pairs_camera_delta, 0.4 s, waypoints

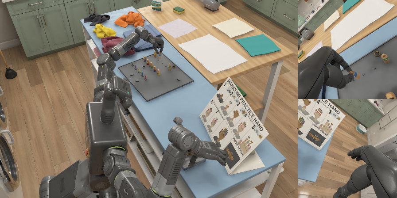R 218 240 1157, 6 73 68, 97 -20 13, 96, tips 15 -12 123, 21 106 124, 4 106 125, -13 107 122, -28 104 102. L 73 -329 2091, 12 70 70, -85 43 -29, 0, tips 15 -36 124, 16 -54 125, 7 -44 67, -10 -40 59, -21 -40 54. Base. Camera 1296, -5 -73 -68

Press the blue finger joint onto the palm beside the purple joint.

R: position x=+0 y=+0 z=+0 rotation rx=+0.1 ry=+0.0 rz=+0.0 | L: position x=+15 y=+52 z=-91 rotation rx=-0.1 ry=+0.3 rz=+0.7 thumb thumb_x=+1 thumb_y=-9 thumb_z=-3 index index_x=+1 index_y=+8 index_z=-4 middle middle_x=+0 middle_y=-1 middle_z=-3 ring ring_x=+0 ring_y=-1 ring_z=-2 little little_x=+0 little_y=-1 little_z=-2 | base forward=+0 left=+0 turn_left=+0.0
